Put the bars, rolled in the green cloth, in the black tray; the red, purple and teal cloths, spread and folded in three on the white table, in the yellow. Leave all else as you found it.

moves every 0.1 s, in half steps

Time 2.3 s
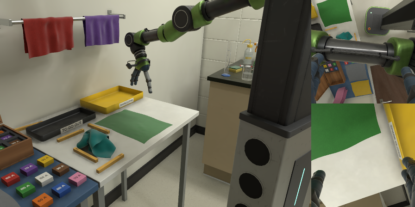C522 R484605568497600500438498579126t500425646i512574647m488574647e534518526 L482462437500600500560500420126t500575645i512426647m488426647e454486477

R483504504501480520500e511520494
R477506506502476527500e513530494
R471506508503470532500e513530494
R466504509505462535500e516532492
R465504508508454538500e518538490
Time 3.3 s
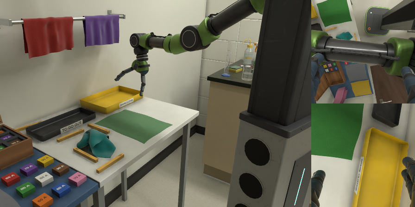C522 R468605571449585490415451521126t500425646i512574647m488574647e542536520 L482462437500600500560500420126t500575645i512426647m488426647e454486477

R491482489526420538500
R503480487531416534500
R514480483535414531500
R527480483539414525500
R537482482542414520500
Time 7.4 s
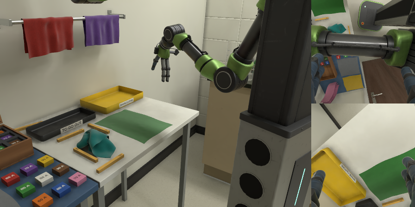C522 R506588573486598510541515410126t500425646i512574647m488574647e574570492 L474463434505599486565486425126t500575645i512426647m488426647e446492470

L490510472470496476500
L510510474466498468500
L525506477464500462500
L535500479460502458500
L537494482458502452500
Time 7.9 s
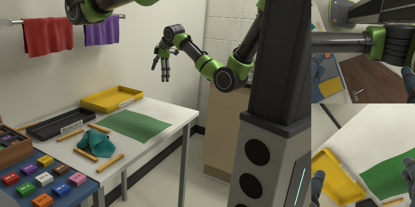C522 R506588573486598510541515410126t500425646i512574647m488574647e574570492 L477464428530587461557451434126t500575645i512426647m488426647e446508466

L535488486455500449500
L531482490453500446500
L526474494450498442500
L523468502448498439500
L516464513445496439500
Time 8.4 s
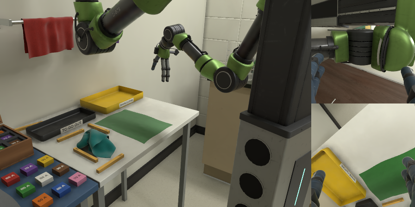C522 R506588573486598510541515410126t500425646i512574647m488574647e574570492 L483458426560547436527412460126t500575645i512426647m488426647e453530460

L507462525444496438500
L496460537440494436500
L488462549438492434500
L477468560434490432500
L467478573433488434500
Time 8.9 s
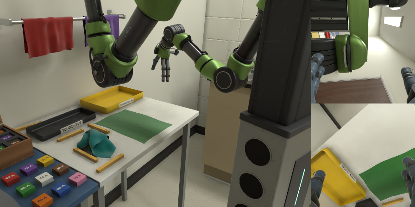C522 R506588573486598510541515410126t500425646i512574647m488574647e574570492 L481449437572482433480402505126t500575645i512426647m488426647e467552448

L456492588430486433500
L449508599428486435500
L442526607426486434500
L437548613424484436500
L436574617420484437500
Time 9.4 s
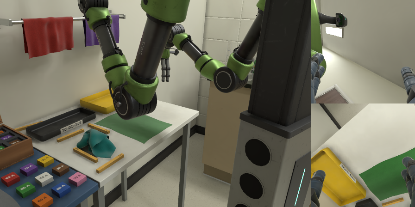C522 R506588573486598510541515410126t500425646i512574647m488574647e574570492 L468452460552421468436439547126t500575645i512426647m488426647e486570428

L436598614419484439500
L439624609418484441500
L446648601416484442500
L454672589414486446500
L464692576413488447500
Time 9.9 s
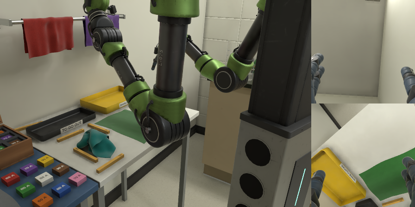C522 R506588573486598510541515410126t500425646i512574647m488574647e574570492 L455482485512405530417507555126t500575645i512426647m488426647e507577402

L472706564412494443500
L481704552418500438500
L496696542424506436500
L508690532427508439500
R502500499 L514686527422504455500
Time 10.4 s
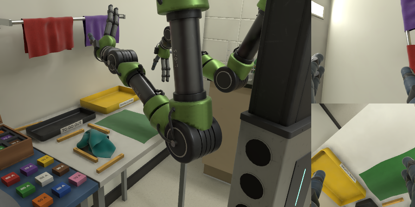C522 R506588573486598510541515410126t500425646i512574647m488574647e574570492 L451527497476442578436570532126t500575645i512426647m488426647e522574381

L506678526411498483500
L486670521399496513500
L466662509390496530500
L456654490390496533500
L451640468393496531500
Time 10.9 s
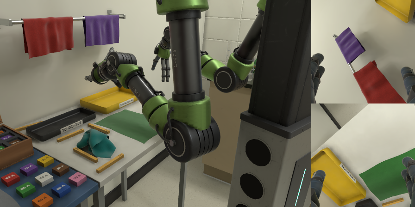C522 R506588573486598510541515410126t500425646i512574647m488574647e574570492 L446565500475509596428565475126t500575645i512426647m488426647e521574382

L453626448400496523500
L456610433405496516500
L462594422410494509500
L468578417417494503500
L474562415425494500500
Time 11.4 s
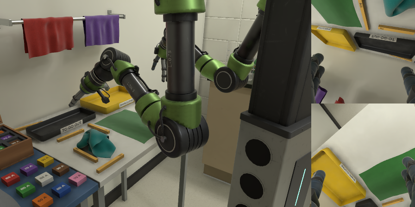C522 R506588573486598510541515410126t500425646i512574647m488574647e574570492 L437589484469566569424527440126t500575645i512426647m488426647e516576389

L481548417432494496500
L488536422439494495500
L496526429447492492500
L499518436454492491500
L503512443461494490500
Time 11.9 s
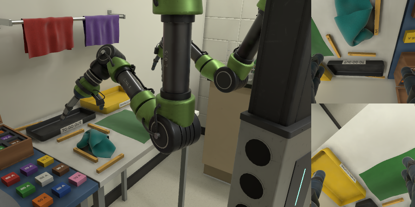C522 R506588573486598510541515410126t500425646i512574647m488574647e574570492 L435597467471589534428503431126t500575645i512426647m488426647e512576394

L503508453468494493500
L504504461477496493500
L504502471482496494500
L504502479488498495500
L504500489492498496500
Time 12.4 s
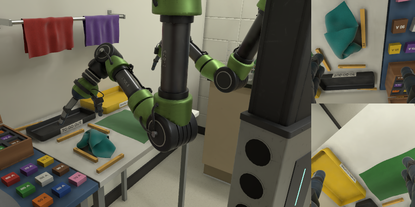C522 R506588573486598510541515410126t500425646i512574647m488574647e574570492 L435598459475595519430495429126t500575645i512426647m488426647e511577397

hold
hold
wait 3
L503498497
hold
hold
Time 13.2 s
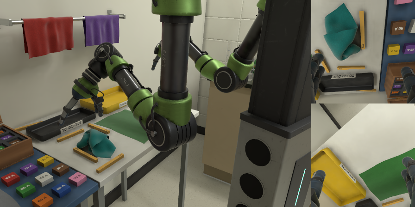C522 R506588573486598510541515410126t500425646i512574647m488574647e574570492 L436598459475595518430495429126t500575645i512426647m488426647e510577397

hold
L502500499t500497500i500503500m500503500
L500502500t500494502i500504502m500504502
L500506500499498498500t500497500i500503500m500503500
L500508500t500496501i500504501m500504501
L497510500497498497500t500486504i500512503m500512503
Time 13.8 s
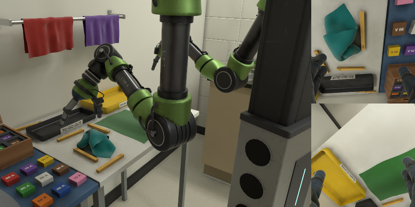C522 R506588573486598510541515410126t500425646i512574647m488574647e574570492 L436599459476596517431495428121t500570647i512431648m488431648e510577398

L497512500498498494500t500497499i500503499m500503499
L498516501496496493500
L498520501496496493500t500500497i500502498m500502498
L497520503496496493500t500499499i500502499m500502499
L497522503496496493500t500496500i500504500m500504500
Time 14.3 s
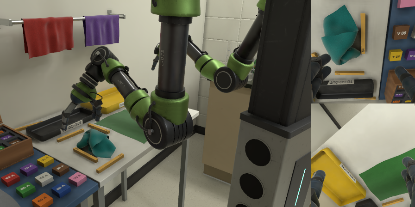C522 R506588573486598510541515410126t500425646i512574647m488574647e574570492 L435603460480597514432497426109t500564646i512438647m488438647e508577400

L497522503496496493500t500496500i500504500m500504500
L498524501495496491500
L498524501495496491500t500496500i500504500m500504500
L498522501494496492500t500496500i500507500m500507500
L498522501495496494500t500496500i500504500m500504500
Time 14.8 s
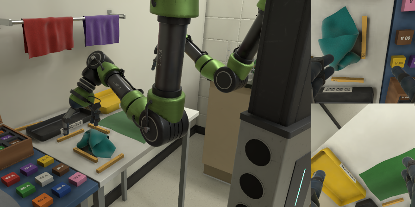C522 R506588573486598510541515410126t500425646i512574647m488574647e574570492 L434609460486599509435498424096t500558646i512444647m488444647e506577403

L498522501495496494500t500492500i500507500m500507500
L498522501498498494500t500496500i500504500m500504500
L498518501498498494500t500493500i500504500m500504500
L500518500498498494500t500496500i500504500m500504500
L502516499t500496500i500504500m500504500
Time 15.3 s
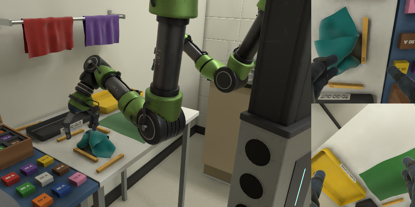C522 R506588573486598510541515410126t500425646i512574647m488574647e574570492 L434614461491599507436499423082t500550646i512450647m488450647e504576405

L502518499497498497500t500496500i500504500m500504500
L502518499497496497500t500496500i500504500m500504500
L502518499496496495500t500496500i500504500m500504500
L502518499496498495500t500496500i500508500m500508500
L500518500496498495500t500496500i500504500m500504500
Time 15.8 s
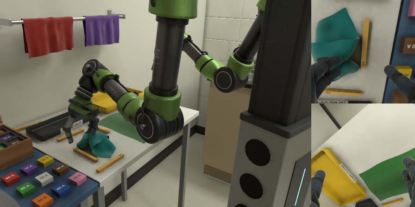C522 R506588573486598510541515410126t500425646i512574647m488574647e574570492 L434618461494600504438499422070t500545646i512457647m488457647e503576406

L500520500t500496500i500505500m500505500
L500520500499498496500t500495500i500505500m500505500
L502520499499498496500t500495500
L502518499496498495500t500495500i500505500m500505500
L502516499496498495500t500495500i500505500m500505500
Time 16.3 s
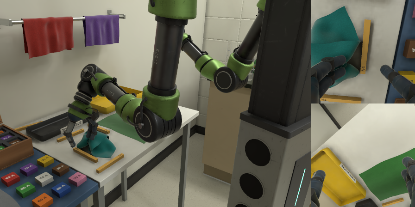C522 R506588573486598510541515410126t500425646i512574647m488574647e574570492 L434622461497600502439500421057t500538646i512463647m488463647e502576408

L502516499497498497500t500495500i500505500m500505500
L502514499t500495500i500505500m500505500
L502512499499498498500t500495500i500506500m500506500
L502510499t500494500i500506500m500506500
L502510499497498497500t500494500i500506500m500506500
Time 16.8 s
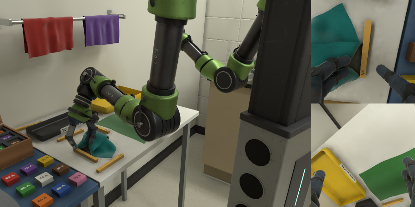C522 R506588573486598510541515410126t500425646i512574647m488574647e574570492 L434626461499600500440500420042t500530646i512471647m488471647e501576409

L502508499t500494500i500506500m500506500
L500506500t500494500i500506500m500506500
Lt500492497i500507498m500507498
Lt500484495i500512497m500512497
Lt500499500i500501500m500501500
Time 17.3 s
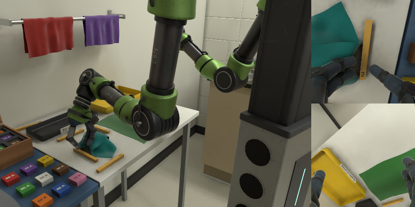C522 R506588573486598510541515410126t500425646i512574647m488574647e574570492 L434627461500600500440500420017t500517643i512482645m488482645e500576409

hold
hold
hold
L502500499
L502504499
L502510499
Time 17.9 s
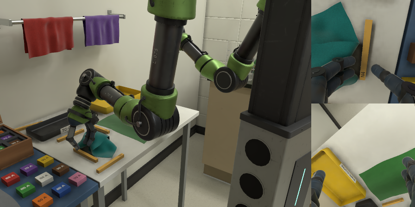C522 R506588573486598510541515410126t500425646i512574647m488574647e574570492 L434627461500600500440500420027t500523645i512479647m488479647e501576409

L502516499
L503522497
L502526499
L502528499
L502522499
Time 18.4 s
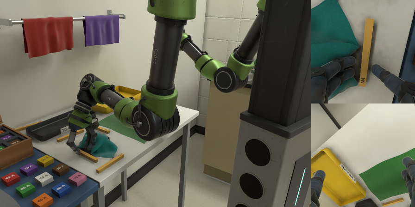C522 R506588573486598510541515410126t500425646i512574647m488574647e574570492 L434632461500600500440500420027t500523645i512478647m488479647e501576409

L502518499
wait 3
Lm500499500
hold
Lt500496500i500504500m500504500
Lt500495500i500505500m500505500
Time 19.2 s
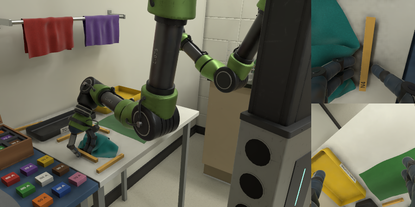C522 R506588573486598510541515410126t500425646i512574647m488574647e574570492 L434634461500600500440500420024t500521645i512480647m488479647e501576409

Li500505500m500505500
Lt500495500i500505500m500505500
Lt500495500i500505500m500505500
Lt500495500i500505500m500505500
Lt500495500i500505500m500505500
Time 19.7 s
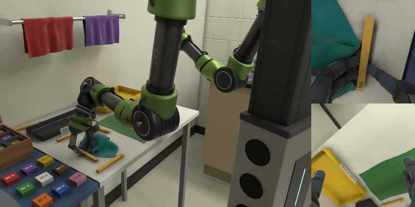C522 R506588573486598510541515410126t500425646i512574647m488574647e574570492 L434634461500600500440500420010t500514646i512487647m488486647e501576409

Lt500499500i500505500m500502500
Lt500497499i500503499m500503499
Lt500492497i500506498m500507498
Lt500488495i500509496m500510496
Lt500487495
Lt500488495i500509496
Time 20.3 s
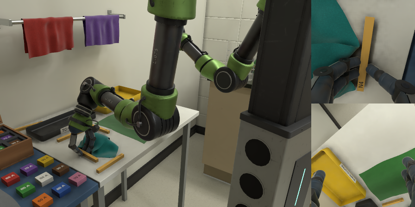C522 R506588573486598510541515410126t500425646i512574647m488574647e574570492 L434634461500600500440500420007t500513645i512488647m488488647e501576409

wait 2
L502492499
L502482499500502500500
L502470499
L502458499501504502500
L502450499501506502500
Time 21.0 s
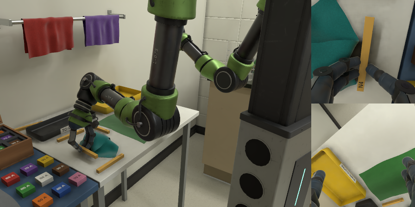C522 R506588573486598510541515410126t500425646i512574647m488574647e574570492 L434629461499600500439500421007t500513645i512488647m488488647e501576409

L502448499501508502500
L500452500501508502500
L500460500501508502500
L501468504501512502500
L505476512500516500500
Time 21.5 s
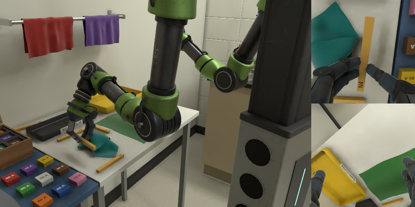C522 R506588573486598510541515410126t500425646i512574647m488574647e574570492 L434620461498600501433500426007t500513645i512488647m488488647e502576408

L509480524501522502500
L515484534500526503500
L520484546500532503500
L523484556500538503500
L525486565501542502500
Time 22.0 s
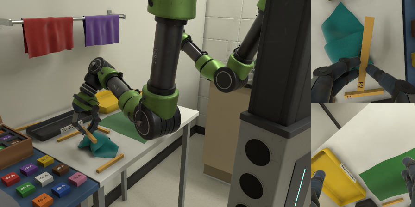C522 R506588573486598510541515410126t500425646i512574647m488574647e574570492 L437617471497600501418498443007t500513645i512488647m488488647e502576410

L527488571501544502500
L530488574500546503500
L531490576500546503500
L532490577500546503500
L532492574501544502500
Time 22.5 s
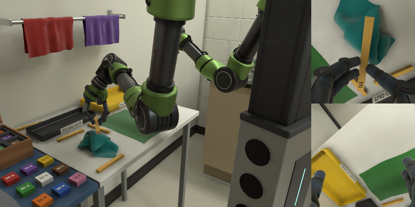C522 R506588573486598510541515410126t500425646i512574647m488574647e574570492 L443615488496600502404496474007t500513645i512488647m488488647e501575414

L531494573501542502500
L530496568501540502500
L529500564500536500500
L531504563500534500500
L532508567500534500500
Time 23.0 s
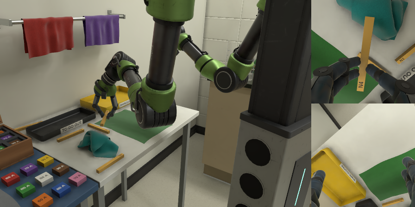C522 R506588573486598510541515410126t500425646i512574647m488574647e574570492 L450615503496600502400496502007t500513645i512488647m488488647e500574421

L533514569500536500500
L535518572500536497500
L537524573500536497500
L538526575499536498500
L537528573499534498500
